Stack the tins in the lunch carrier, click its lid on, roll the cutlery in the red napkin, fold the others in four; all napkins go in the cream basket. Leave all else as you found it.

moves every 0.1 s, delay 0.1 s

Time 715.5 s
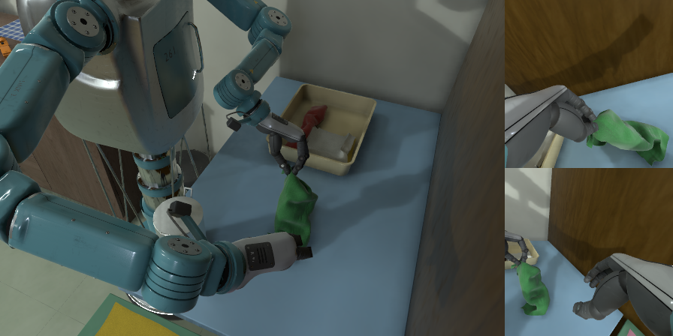C544 R506636340511586550598482510042t515518625i521575625m504575625e412586335 L520658412513594468401513499000t516459623i520444625m505445624e508614497

L504516516504500501500
L503516515504500501500
L503516515504500501500
L503516514504500500500
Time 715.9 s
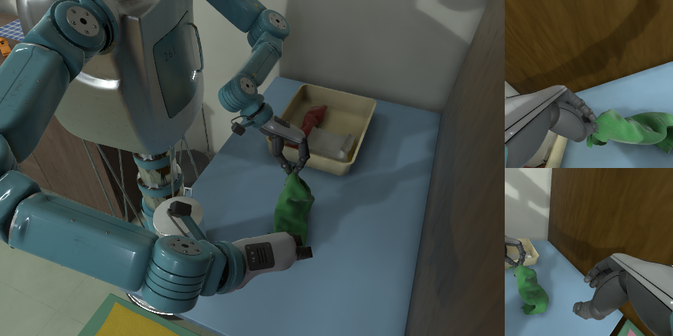C544 R506636340511586550598482510042t515518625i521575625m504575625e413586335 L521666419512596474401512500000t516459623i520444625m505445624e508619503

L504516514504500500500
L503515514504500501500
L503515515504500501500
L503516514504500501500e502501509
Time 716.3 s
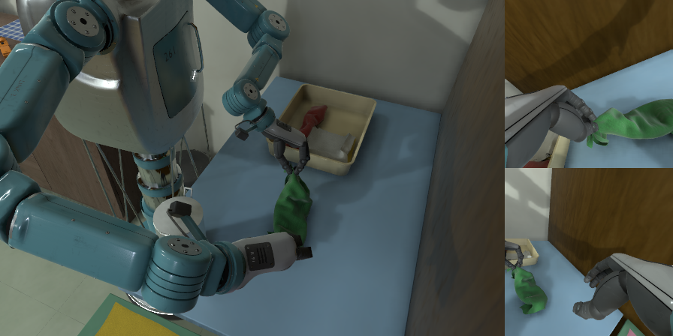C544 R506636340511586550598482510042t515518625i521575625m504575625e413586335 L523672426511597479401511501000t516459623i520444625m505445624e508621507

L503516514504500500500
L504515514504500500500
L503515514503500501500
L503514513503500501500
